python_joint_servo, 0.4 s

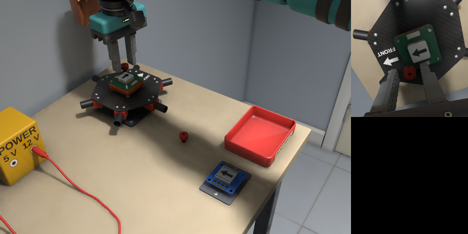R joints 8 24 75 0 81 0, 886 -111 898, 0 0 -100, 13 99 0, 32. Camera 372 392 1329, 46 -61 -64, -81 -58 -2
arm.servo_j([0.134, 0.414, 1.310, 0.002, 1.416, 0.000])
arm.gripper.move(0.032)

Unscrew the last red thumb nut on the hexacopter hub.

arm.servo_j([0.133, 0.414, 1.312, -0.002, 1.411, 0.002])
arm.gripper.move(0.000)
